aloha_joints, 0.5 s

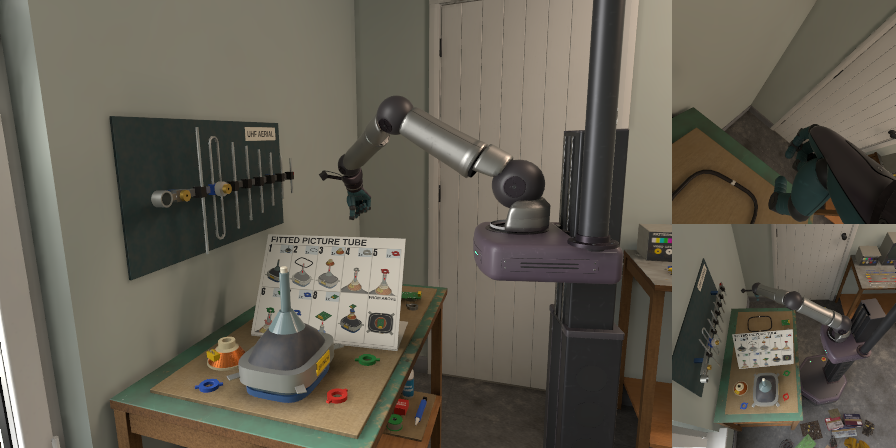R joints 17 60 -40 65 4 42 59, 537 -469 263, 0 1 -100, -8 -100 -1, 16, tips 17 25 106, 17 69 108, 6 44 74, -10 40 66, -21 39 60. Torso joints 820. Base. Camera 243 1130 552, 22 -96 -18, -98 -22 -3
[0.292, 1.049, -0.701, 1.142, 0.063, 0.725, 1.033, 0.17, 0.017, 0.025, 0.106, 0.017, 0.069, 0.108, 0.006, 0.044, 0.074, -0.010, 0.040, 0.066, -0.021, 0.039, 0.060, 0.820, 0.000, 0.000, 0.000]

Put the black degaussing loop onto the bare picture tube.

[0.352, 1.075, -0.581, 1.147, 0.136, 0.604, 0.897, 0.16, 0.017, 0.025, 0.106, 0.017, 0.069, 0.108, 0.006, 0.043, 0.074, -0.010, 0.040, 0.066, -0.021, 0.039, 0.060, 0.820, 0.000, 0.000, 0.000]
